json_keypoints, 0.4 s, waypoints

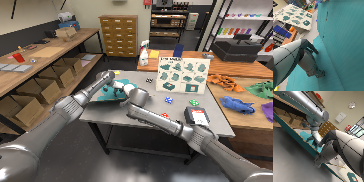R 630 97 154, 31 15 -94, 84 41 34, 18, tips 16 27 121, 17 76 124, 7 47 81, -11 43 72. L 782 169 18, 9 1 -100, -28 96 -1, 47, tips 12 -8 134, 16 -94 136, 7 -47 78, -11 -44 69. Base. Head 3 42. Camera 134 3 664, 74 4 -67, 5 -100 0
{"right": {"points": [593.2, 78.7, 266.7, 614.1, 88.8, 147.5, 646.3, 104.5, 160.5], "thumb": [15.9, 27.1, 121.4], "index": [17.2, 76.0, 123.8], "middle": [6.5, 46.9, 80.6], "ring": [-10.8, 43.5, 71.8]}, "left": {"points": [771.0, 167.1, 137.8, 772.9, 201.1, 17.9, 791.3, 136.7, 18.7], "thumb": [11.6, -7.6, 133.8], "index": [15.8, -94.1, 135.6], "middle": [6.8, -47.3, 78.2], "ring": [-10.6, -43.5, 69.5]}, "base": [0.0, 0.0, 0.000], "head": [0.051, 0.740]}

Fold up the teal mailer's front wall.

{"right": {"points": [544.5, 70.4, 197.3, 565.3, 80.5, 78.0, 597.0, 95.9, 90.8], "thumb": [15.9, 28.1, 122.4], "index": [16.6, 75.6, 123.7], "middle": [6.5, 47.3, 80.4], "ring": [-10.7, 43.6, 71.4]}, "left": {"points": [770.0, 171.7, 136.3, 770.7, 205.6, 15.8, 790.2, 136.7, 17.8], "thumb": [10.8, -4.9, 133.4], "index": [15.8, -97.2, 135.5], "middle": [6.8, -47.3, 78.9]}}
